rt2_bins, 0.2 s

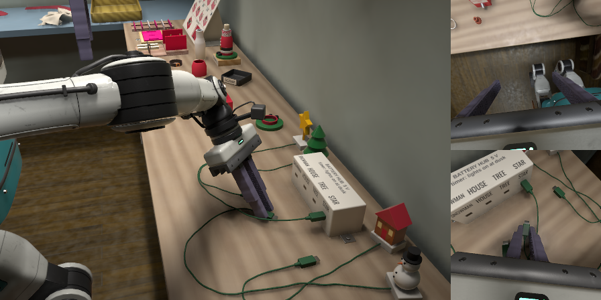R 587 -62 18, 35 -36 -87, -71 -70 0, 15. L 282 231 299, 0 0 -100, 0 -100 0, 128. Base. Camera 338 -700 568, 22 83 -51, 97 -26 0

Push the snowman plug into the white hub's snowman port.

0 129 130 135 128 128 133 254 128 128 128 128 128 128 0 128 128 128
